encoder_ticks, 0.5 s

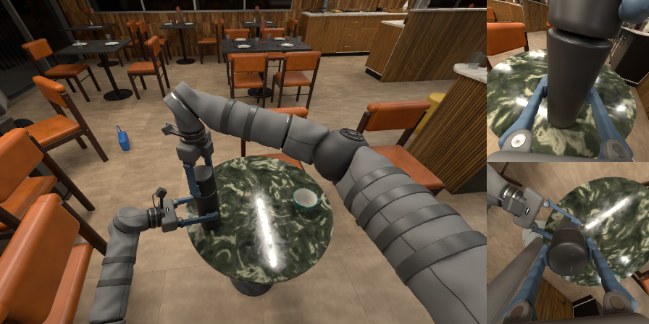R joints 85 -8 -81 69 -139 121 142, 502 157 232, 0 0 -100, 96 -28 0, 75. L joints -1 9 12 105 -128 90 -96, 504 153 98, 48 -84 -26, -87 -49 0, 75. Camera 103 5 683, 74 5 -67, 7 -100 0
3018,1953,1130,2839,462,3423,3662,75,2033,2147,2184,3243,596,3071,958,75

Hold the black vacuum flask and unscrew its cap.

3083,1958,1048,2838,606,3329,2923,65,2057,2176,2167,3209,619,3100,928,66
